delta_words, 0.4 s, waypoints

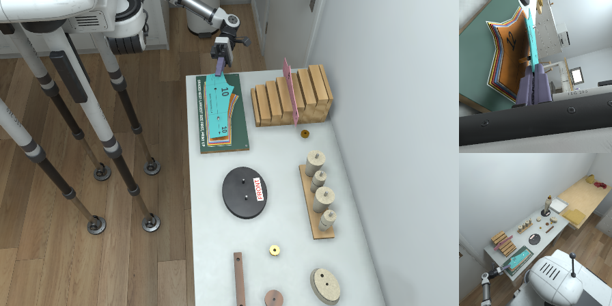R -32 946 904, -18 14 -97, -17 -98 -11, 1. Base. Camera 1010, 1 85 52, 100 -1 0

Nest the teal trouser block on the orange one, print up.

R right 3 down 7 away 2 tipaway 0 close 1 B500500500
